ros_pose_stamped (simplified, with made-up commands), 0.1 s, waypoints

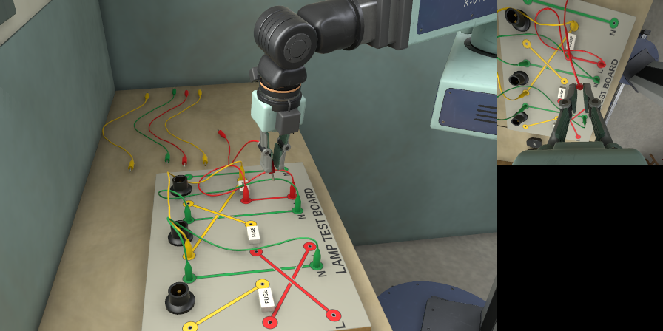R 383 351 115, 12 -11 -99, -66 -75 0, 10. Base. Camera 119 967 528, 38 -76 -53, -90 -44 -2
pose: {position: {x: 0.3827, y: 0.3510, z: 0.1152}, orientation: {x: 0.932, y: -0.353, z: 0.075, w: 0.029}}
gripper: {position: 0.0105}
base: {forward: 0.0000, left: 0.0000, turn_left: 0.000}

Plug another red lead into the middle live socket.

pose: {position: {x: 0.3231, y: 0.3886, z: 0.0981}, orientation: {x: 0.929, y: -0.307, z: 0.197, w: 0.062}}
gripper: {position: 0.0000}
base: {forward: -0.0002, left: 0.0004, turn_left: -0.001}
